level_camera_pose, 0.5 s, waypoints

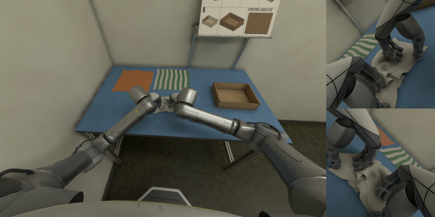R 68 598 503, 0 100 1, -30 -2 95, 29, tips 15 28 134, 25 74 135, 6 73 135, -11 74 132. L -46 598 505, 1 100 2, -48 2 -88, 30, tips 15 -28 134, 25 -73 136, 7 -73 135, -11 -74 131. Base. Head 5 50. Camera 1415, 0 77 64, 100 0 0
R517650376500600501470498595029t500500500i500500500m500500500r500500500 L489650376501600502452502412030t500500500i500500500m500500500r500500500 B500500500 E500500

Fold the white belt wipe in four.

R517650375500600502470498595019t501505500i500494500m500494500r500491500 L488650375501600502452502412016t501493500i500508500m500507500r500508500 E501497
